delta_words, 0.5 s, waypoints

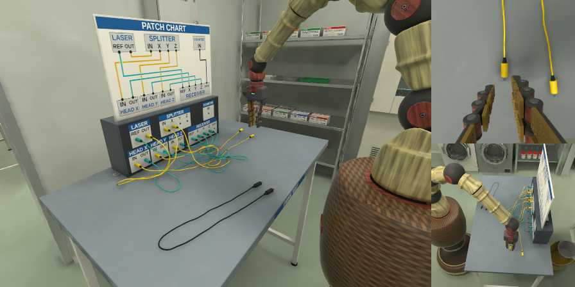R 190 344 1029, 3 100 2, -75 1 66, 25. Base. Camera 418, -1 40 92, 100 2 0

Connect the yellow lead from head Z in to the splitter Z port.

R left 25 down 47 near 23 cw 3 B500500500
